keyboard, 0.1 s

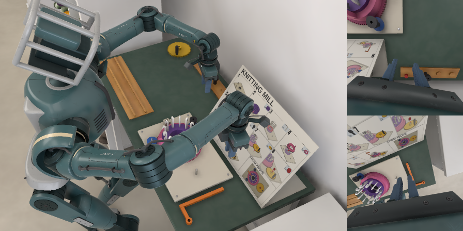R 175 921 678, 0 100 0, 29 0 -96, 14. L 128 1016 1073, 0 100 -1, -21 1 98, 41. Base. Camera 1143, 0 74 67, 100 0 0

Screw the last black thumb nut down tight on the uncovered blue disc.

L> d9 f3 w20 q4
